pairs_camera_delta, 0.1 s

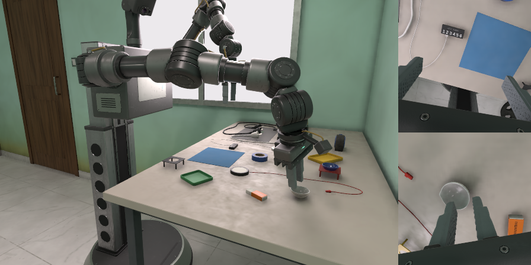R 259 127 664, 21 89 40, -72 42 -55, 23. L 130 -143 1065, 1 97 23, -38 22 -90, 110. Base. Camera 1140, 0 -97 -24

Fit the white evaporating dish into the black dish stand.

R: position x=+0 y=+5 z=+1 | base forward=+0 left=+0 turn_left=+0.0
